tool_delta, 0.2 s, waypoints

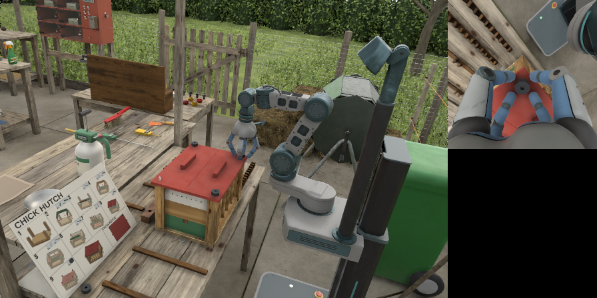R 134 690 1330, 0 100 0, -25 0 -97, 47, tips 0 -33 157, 33 0 157, 0 33 158, -33 0 157. Base. Camera 950, 4 45 89, 100 -8 0

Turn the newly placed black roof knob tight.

R500500500500500500477t500512500i489500500m500488500r511500500 B500500500
